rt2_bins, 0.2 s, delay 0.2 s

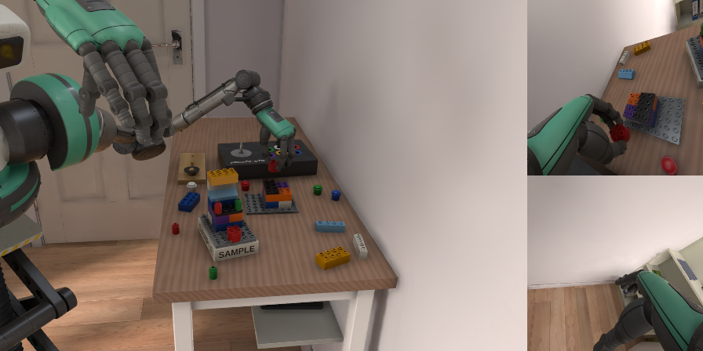R 536 -2 385, 0 0 -100, 100 0 0, 96, tips 15 -12 123, 21 106 124, 4 106 125, -13 107 122, -28 104 102. L 396 593 85, 0 0 -100, -100 7 0, 23, tips 14 -26 124, 25 -64 126, 7 -65 125, -10 -42 56, -22 -41 51. Base. Camera 905 -316 537, -46 78 -43, 85 53 4

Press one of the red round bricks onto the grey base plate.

0 128 128 128 128 128 128 0 128 128 128 128 128 128 128 128 128 128 128 128 128 128 128 126 118 132 128 127 100 233 128 128 128 128 128 128 128 128 128 128 128 128 128 128 128 128 128 128
